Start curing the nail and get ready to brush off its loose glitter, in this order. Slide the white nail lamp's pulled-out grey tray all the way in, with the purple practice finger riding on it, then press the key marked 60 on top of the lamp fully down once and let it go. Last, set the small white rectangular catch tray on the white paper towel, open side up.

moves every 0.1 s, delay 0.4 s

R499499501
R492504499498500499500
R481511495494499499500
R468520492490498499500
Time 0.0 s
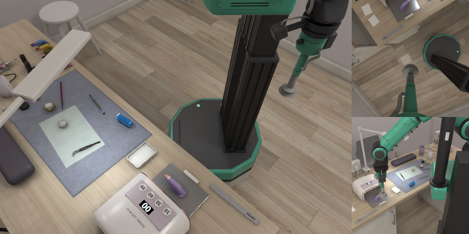C553 R570624364499600498464501593040e554507428

R460526488487497499500
R455529487486497500500
R454529486485498501500
R454530486485498502500
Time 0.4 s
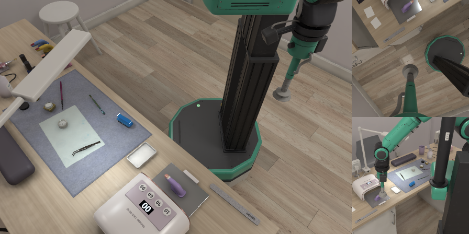C553 R563628362500600490463509593040e550507428

R454530486485497504500
R461525489487497505500
R474516493491498503500
R481510494493499503500
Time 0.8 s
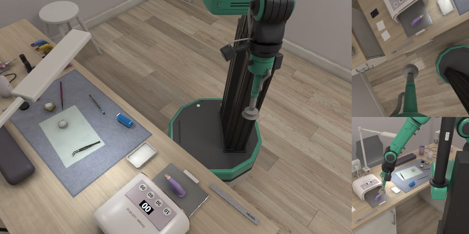C553 R541643355500595468459529587040e542511424

R482509495494499503500
R483508496495500503500
R484509496495500503500
R481511495495499503500
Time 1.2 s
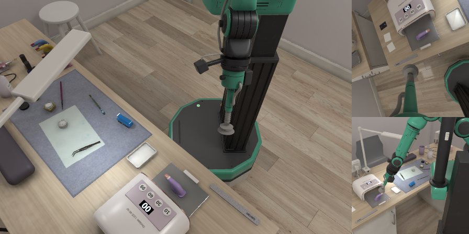C553 R532650351497590457455537582040e536518420

R478514494494498504500
R481511495494499504500
R490506500
hold
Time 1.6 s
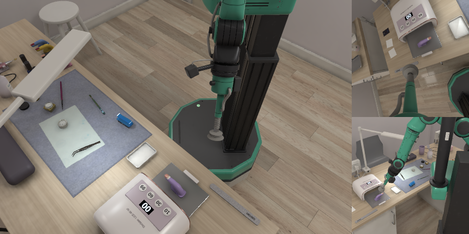C553 R525654349494587451453541578040e533523418

R500499501
hold
hold
hold
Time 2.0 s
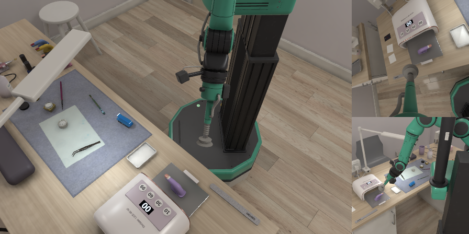C553 R520657348492584447451543576040e530526417

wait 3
R500499502
hold
R500499502
hold
hold
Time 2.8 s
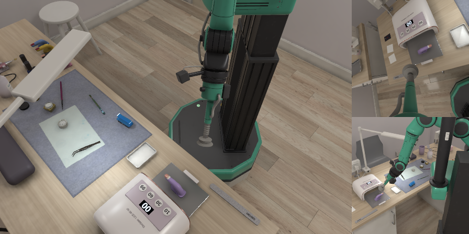C553 R520657348491584447451543576040e530526417

hold
R499503501e499505499
R499509501e499511499
R499516501e500518499
R500521501e500523499
R500526501e500527498
R500527501e499528497
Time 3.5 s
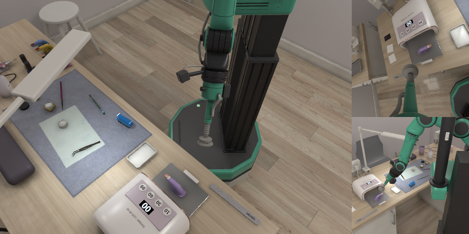C553 R520658348491584447451543576040e530528417

R500523501e499525498
R499520501e500522499
R499519501e500521500
R500520501e500522500
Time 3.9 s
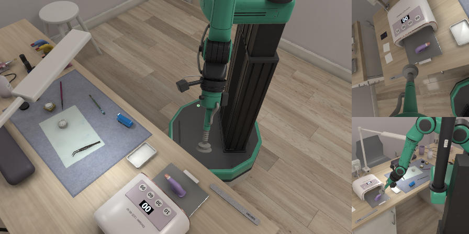C553 R520668348491584447451543576040e530539416

R500520501e500522500
R500521501e500523499
R499520501e500522499
R500520501e500521499
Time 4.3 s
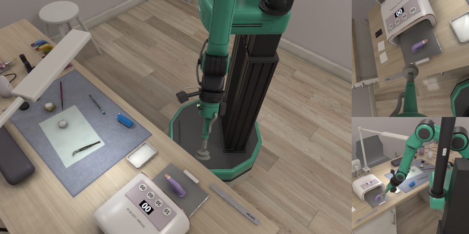C553 R520678348491584447451543576040e530548416

R500518501e500520500
R500514501e500517502
R499508501e500511502
hold
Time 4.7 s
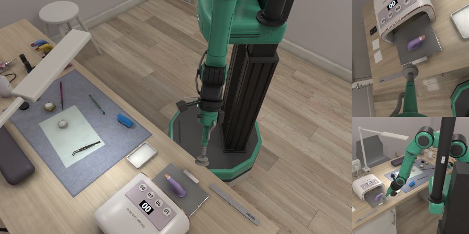C553 R520688348491584447451543576040e530557416

hold
R500500501
hold
hold
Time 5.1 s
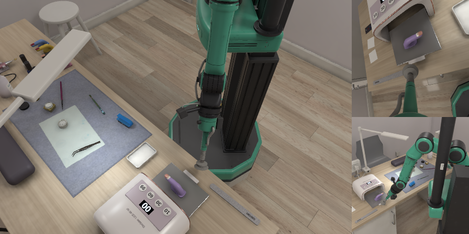C553 R520692348491584447451543576040e530561417

R497508499
R494516496499501500500
R493519494
R492516492499502500500
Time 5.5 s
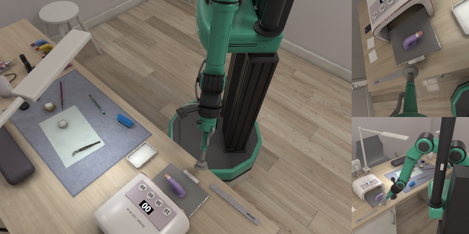C553 R520692348491584447451543576040e531561417

R490509491499502500500
R487503489499502500500
R484500486499502500500
R480499483499503500500
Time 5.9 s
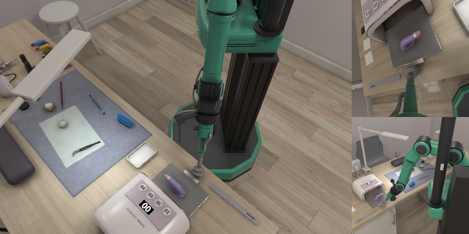C553 R517699345491584446452544576040e529568413

R477498478498504500500
R475499476498504501500
R474499476498503501500
R475499477498503500500
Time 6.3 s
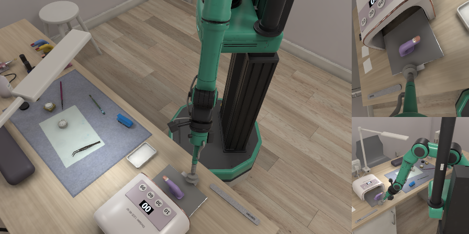C553 R511700339489583446455544577040e526572412

R477498480498503500500
R482499484499502501500
R487499488499502501500
R491499492
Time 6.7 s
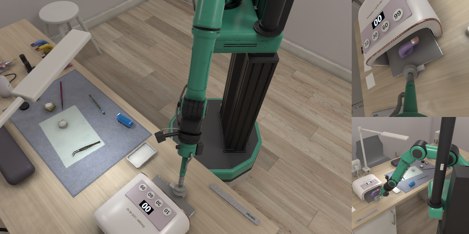C553 R500700328486582444459546578040e522577410

R495498497
R497498500
hold
hold
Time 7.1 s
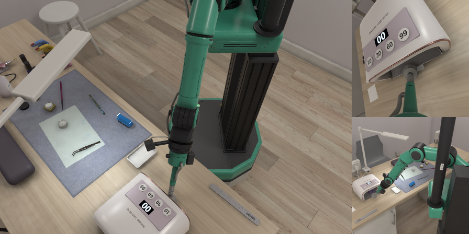C553 R495700322484581444461547579040e520581409

R498500499
R497499498
hold
R500497500
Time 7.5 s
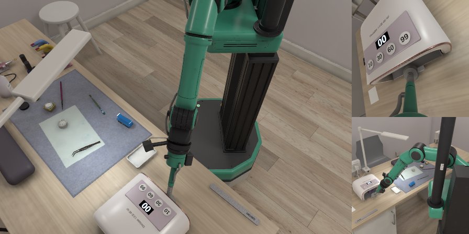C553 R494700322483581444461547579040e519581409

R506494507
R514489514499498500500
R519483521
R520476521500498500500
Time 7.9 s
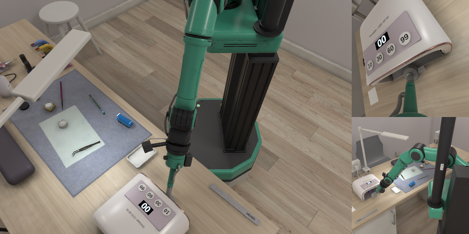C553 R494700322483581444461547579040e519582409

R514466515500498500500
R507458507
R499455501
R494458497500501500500
